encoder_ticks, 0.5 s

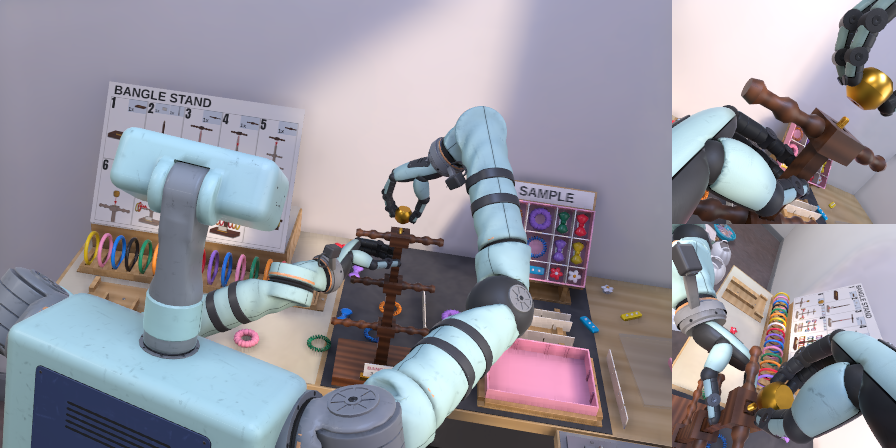R joints 97 40 -35 60 138 -118 -2, 608 -100 1083, 0 0 -100, 7 100 0, 21, tips 13 23 104, 18 56 105, 4 56 105. L joints 56 14 -38 102 4 -60 147, 606 -96 991, 44 -89 -11, -90 -44 -1, 7, tips 13 -28 104, 18 -47 105, 0 -48 105. Torso joints 172. Base. Camera -542 -430 1801, 79 31 -53, 41 -91 9
3152,2505,1650,2730,3620,701,2027,21,13,23,104,18,56,105,4,56,105,2682,2204,1613,3204,2094,1371,3722,7,13,-28,104,18,-47,105,0,-48,105,172,0,0,2048

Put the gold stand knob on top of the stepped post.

3132,2511,1652,2756,3613,713,2027,6,15,38,100,17,46,102,4,52,103,2681,2204,1612,3203,2094,1372,3722,0,19,-66,80,16,-22,90,4,-34,98,172,0,0,2048
